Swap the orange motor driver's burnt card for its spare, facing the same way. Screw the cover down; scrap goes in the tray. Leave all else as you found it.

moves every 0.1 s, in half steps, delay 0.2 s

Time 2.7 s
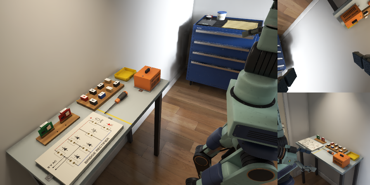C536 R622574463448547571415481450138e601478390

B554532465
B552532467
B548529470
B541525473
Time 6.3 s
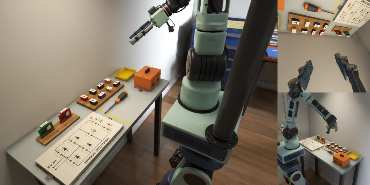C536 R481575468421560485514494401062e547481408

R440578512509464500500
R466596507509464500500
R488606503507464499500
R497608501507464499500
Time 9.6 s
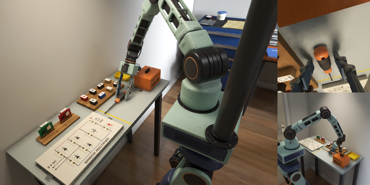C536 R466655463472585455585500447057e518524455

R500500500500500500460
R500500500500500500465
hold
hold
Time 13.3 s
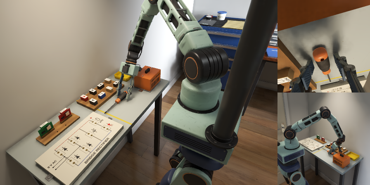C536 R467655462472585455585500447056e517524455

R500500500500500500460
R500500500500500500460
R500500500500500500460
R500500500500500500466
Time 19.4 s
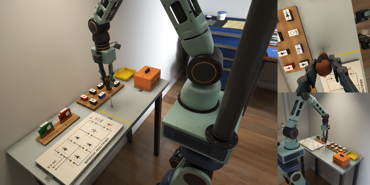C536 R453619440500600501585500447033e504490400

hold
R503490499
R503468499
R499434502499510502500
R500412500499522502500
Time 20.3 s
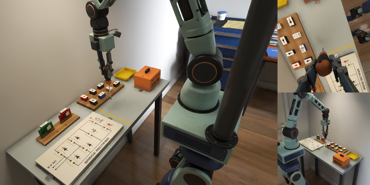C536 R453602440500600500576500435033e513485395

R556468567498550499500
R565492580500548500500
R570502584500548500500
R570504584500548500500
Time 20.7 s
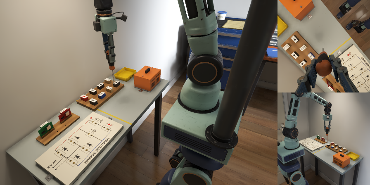C536 R462588451500600499544500410033e520482395

R569504581501546498500
R571502582503546499500
R571502582503548499500
R570502584500548500500
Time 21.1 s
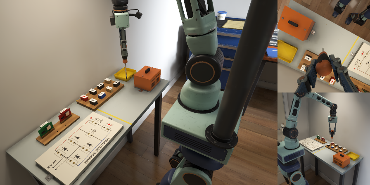C536 R477588469500600499510499401033e519484401

R568502583500548500500
R571502582503548499500
R571502582503548499500
R569502581500546500500
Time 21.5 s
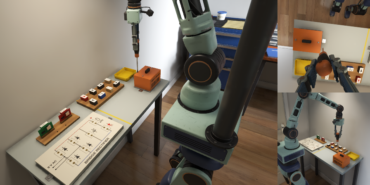C536 R492589487500600499474499403033e516488410

R566504578500546500500
R559506568503546499500
R540510547503538499500
R520516524503526499500
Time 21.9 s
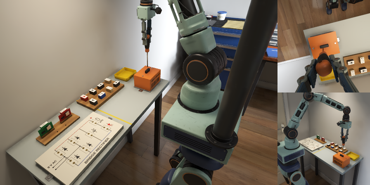C536 R507589504500600499442499419033e514494422

R507512510503514499500
R502504501500504500500
R500500500
hold
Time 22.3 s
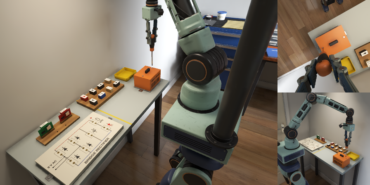C536 R511592509500600500429500430033e513496425

R500502500
R500506504499500502500
R502512510498500504500
R501514507
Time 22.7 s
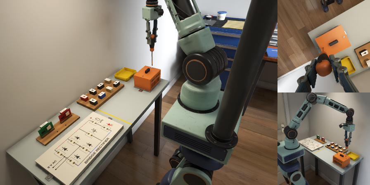C536 R511592509500600500429500430033e513496425

R501512503
R500508500
R500508500
R500510500
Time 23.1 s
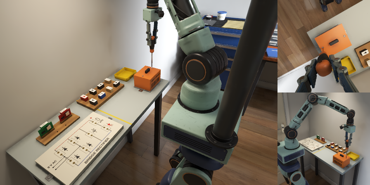C536 R511595511498600499429498430033e513498428

R501510498
R501506498
R500504500
hold
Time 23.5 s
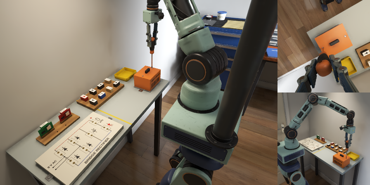C536 R512597511498600499429498430033e512498428

hold
R500506500500456500500
R500508500500414500500
R500508500501396498500
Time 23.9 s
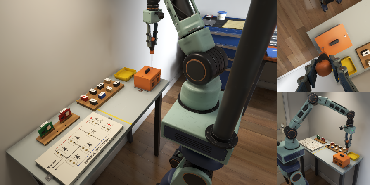C536 R512597511498600499431498427033e513498428

R500508500501394498500
R502508501501394498500
R502508501500394500500
R501508503501394498500
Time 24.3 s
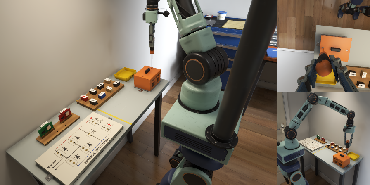C536 R511597510499600498501498400033e518496429

R499508502501392498500
R499508502501392498500
R501508503500394500500
R501508503500396500500
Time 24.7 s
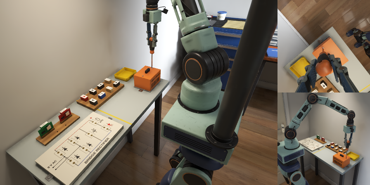C536 R511597510501600498564498423033e521496430

R499508502501394498500
R500508500501394498500
R500508500500392500500
R502508501500394500500
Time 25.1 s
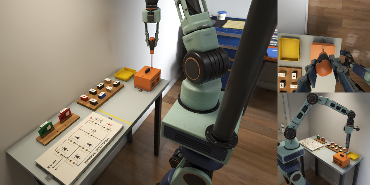C536 R511597510502600499600498501033e527495431

R499508502500394500500
R499508502501396498500
R499508502501394498500
R502508501500394500500
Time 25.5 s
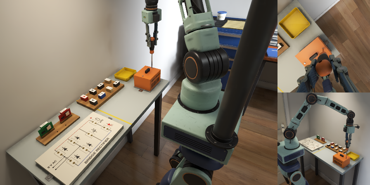C536 R512597510502600500570498571033e531494432

R502508501500394500500
R501508503501394498500e531500505
R499508502501394498500
R501508503503394499500
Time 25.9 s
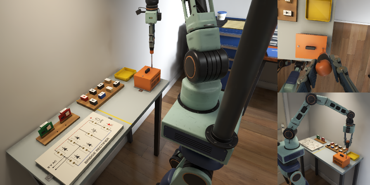C536 R512597510501600501499499600033e537494432

R501508503502400501500
R501508503502438501500
hold
R499508502503496499500
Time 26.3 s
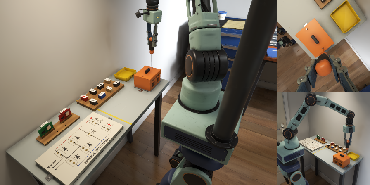C536 R512596510499600501433499574033e542494434

hold
hold
R501498503
R501490503502506501500
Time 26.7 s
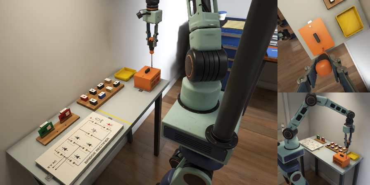C536 R511596510500600501430499571033e541494434

R499488502502546501500
R500492500502588501500
R498496499499608502500
R500498500499610502500
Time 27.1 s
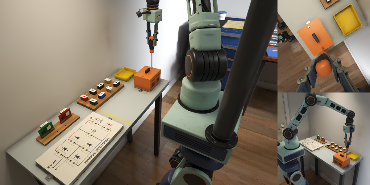C536 R512595511500600502449498586033e539493432

R500500500500610500500
R500500500500610500500
R500500500499610502500
R500500500499610502500
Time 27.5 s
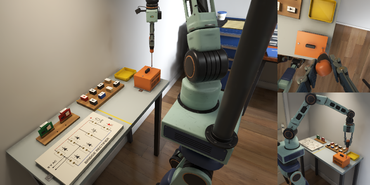C536 R512595510502600502528498596033e534493431

R500500500499612502500
R498500499500612500500
R500500500500610500500
R500500500500610500500
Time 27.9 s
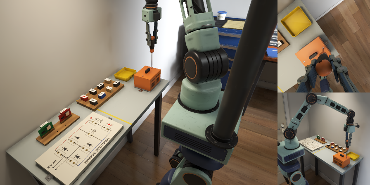C536 R512595511502600500590498543033e529494431

R500500500501610503500
R500500500501612503500
R501498498499612502500
R500498500500612500500
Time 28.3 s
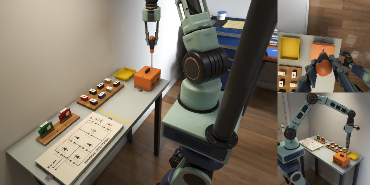C536 R512595511501600499593498463033e525495430

R500500500500610500500
R498500499500610500500
R500500500500610500500
R500500500500610500500
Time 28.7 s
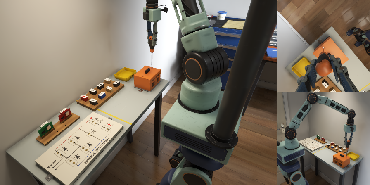C536 R512595510500600498535498406033e520496429

R500502500501612503500
R500502500501606503500e485502493
R500502500500580500500
R500504500500548500500
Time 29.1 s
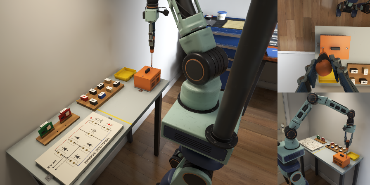C536 R511595511498600499454498411033e515497428

R500510500500520500500
R501514498500506500500
R501514498
R500514500
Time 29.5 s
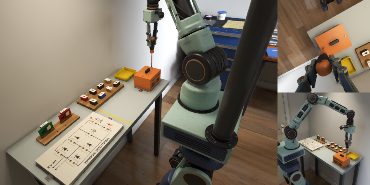C536 R511596511498600500429498430033e514497428

hold
hold
R500506500
R500498500
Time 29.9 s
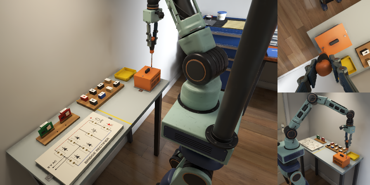C536 R511596510498600500428498430033e514497428

R502496501
hold
R502502501
R500508500
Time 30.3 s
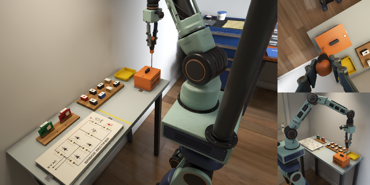C536 R512595511498600499429498430033e514497428

R500510500
R500510500
R502508501
hold
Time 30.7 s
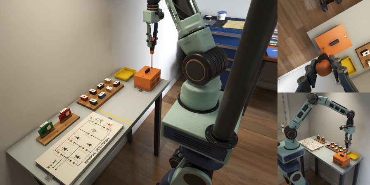C536 R512596510498600499429498430033e514498428

hold
hold
R500508500501456498500
R500506500501412498500
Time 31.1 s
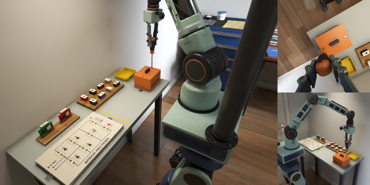C536 R512596510498600499429498430033e514498428

R500506500501396498500
R500506500501394498500
R500506500501394498500
R501506503501394498500
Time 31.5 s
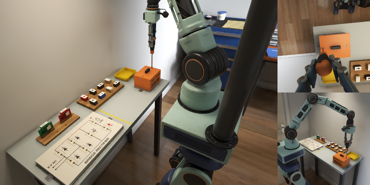C536 R512596510499600499472498404033e517497429

R501506503501394498500
R502506501501394498500
R502506501501394498500
R502506501501394498500
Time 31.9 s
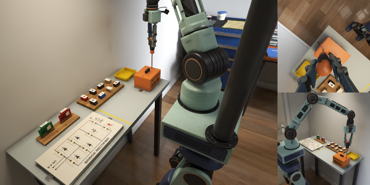C536 R512596510500600498556498417033e523495430

R500506500501394498500
R500506500501394498500
R499506502499394497500
R501506503499394497500
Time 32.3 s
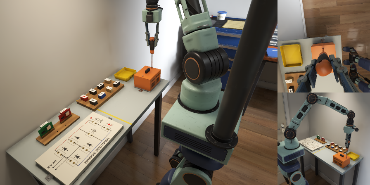C536 R512596510501600499596498472033e526495431

R502506501501394498500
R503506499501394498500
R502506501501394498500
R501506503499394497500
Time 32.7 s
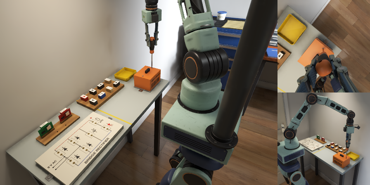C536 R512596510501600501583498556033e531494431

R502506501501394498500
R502506501502392496500
R502506501502394496500
R501506503502394496500
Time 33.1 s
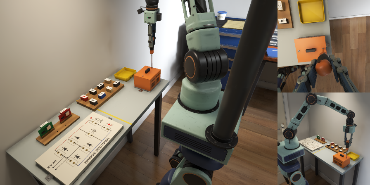C536 R512596510500600501519499598033e536493432

R503506503501396498500
R501504503503402499500e530504507
R501496503503436499500
R500488500503482499500
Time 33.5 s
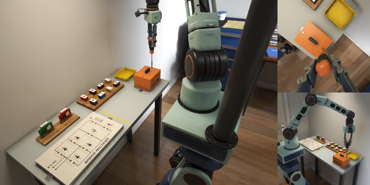C536 R512596510500600501445499583033e541494433

R500486500502542501500
R498492499501588503500
R499498502499608502500
R500500500500610500500
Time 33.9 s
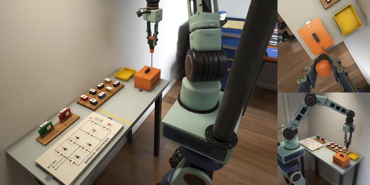C536 R512595510500600502449498586033e540493432

R500500500500608500500
R500498500499608502500
R500500500499612502500
R500500500499612502500
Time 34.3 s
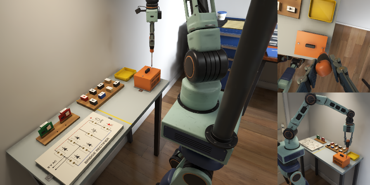C536 R512594511502600502528498596033e535493431

R500500500500610500500
R500500500500612500500
R500500500499610502500
R501500498501610503500
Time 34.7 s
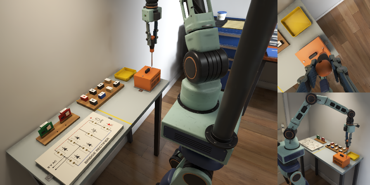C536 R512594511502600500585498553033e531494431

R501500498502610501500
R500500500500612500500
R498500499499612502500
R499500502499610502500
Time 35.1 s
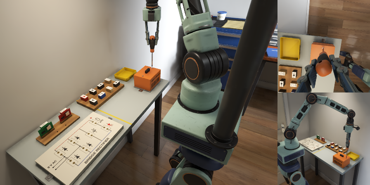C536 R512594510502600499596498473033e527494430

R500498500499610502500
R500500500502610501500
R501500498500610500500
R499500497500610500500
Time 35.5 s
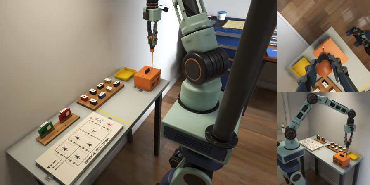C536 R512594511500600498544498410033e522496430

R500500500500612500500
R500500500502606501500
R500502500502578501500
R500504500500546500500
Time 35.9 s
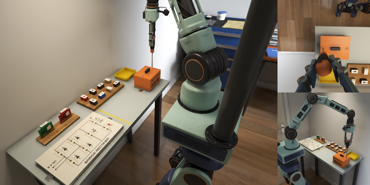C536 R512595510499600498463498407033e517496428

R500510500500520500500e502502505
R500516500500506500500e504502506
R502510501
R500506500500500500500
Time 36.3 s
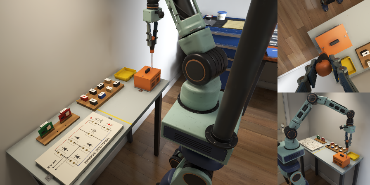C536 R512596510499600500429499430033e515497428

hold
hold
R500506500500456500500
R500506500498412499500
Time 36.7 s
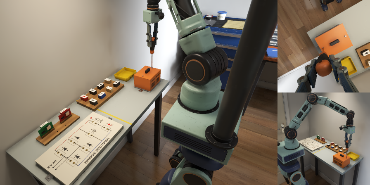C536 R512596510498600500429499430033e515497428

R502506501498394499500
R500506500498394499500
R500506500501394498500
R500506500501392498500
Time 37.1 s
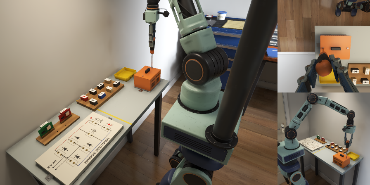C536 R512596511499600498481498402033e518497429

R502506501501392498500
R502506501498392499500
R502506501499394497500
R502506501501394498500
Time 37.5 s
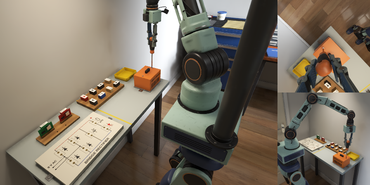C536 R512596510500600498564498423033e524496431

R502506501501394498500
R502506501499392497500
R500506500499392497500
R502506501501392498500
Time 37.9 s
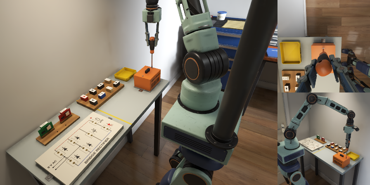C536 R512596511502600499600498491033e528495431

R502506501501394498500
R502506501499394497500
R502506501499394497500
R502506501501392498500
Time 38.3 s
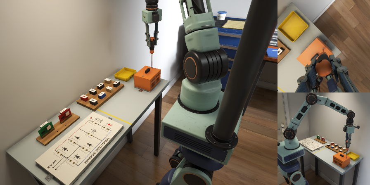C536 R512596510501600500583499556033e531494431

R502506501501392498500
R502506501502394496500
R504506502502394496500
R504506502501392498500
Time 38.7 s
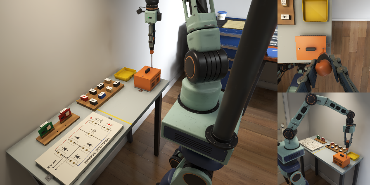C536 R511596510501600501510499600033e537494432

R503506503501392498500e531502509
R501504503503400499500
R501496503503438499500
R499488502503484499500
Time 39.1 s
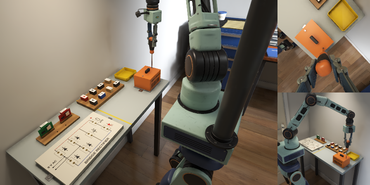C536 R512596510500600501438499578033e542494434

R499486502502540501500
R501492498502586501500
R500498500499606502500
R498498499499612502500
